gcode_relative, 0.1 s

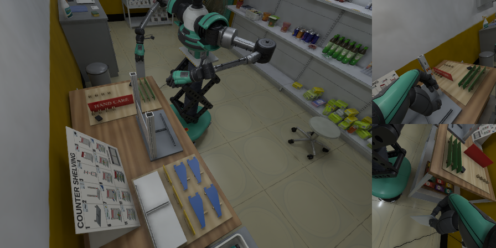R 306 -356 790, -7 -30 -95, 40 87 -30, 0, tips 13 40 124, 17 53 122, 6 40 63, -12 52 120, -27 83 109. L 343 346 1016, 12 -40 -91, -85 43 -30, 24, tips 15 -27 124, 24 -66 125, 6 -66 125, -10 -40 66, -21 -39 59. Base. Camera 699 1036 1582, -37 -55 -75, -88 47 9

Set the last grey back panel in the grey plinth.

T1 G91 G1 X8.2 Y-0.3 Z17.1 A0.2 B-0.1 C-2.6 S0.0
T2 G91 G1 X5.0 Y-3.8 Z-3.3 A-0.7 B0.7 C1.0 S20.8
T2 M100 (thumb) -0.1 5.4 1.3
T2 M100 (index) 1.0 -4.3 1.3
T2 M100 (middle) 1.1 -3.1 1.3
T2 M100 (ring) 0.0 0.0 1.0
T2 M100 (little) 0.0 0.0 1.0
